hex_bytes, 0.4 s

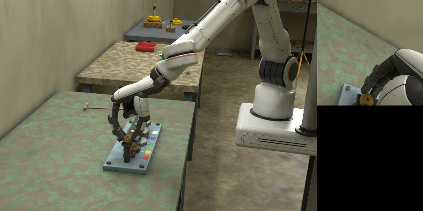R -66 523 1263, -3 100 0, -92 -2 38, 19, tips 19 46 176, 34 85 178, 9 88 179, -15 61 79, -31 60 72. Base. Camera 628, 2 32 95, 100 -5 0

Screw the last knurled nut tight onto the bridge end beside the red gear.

8057E58168147EC8A2F91800800800800800800800800800800800800800800800800800800
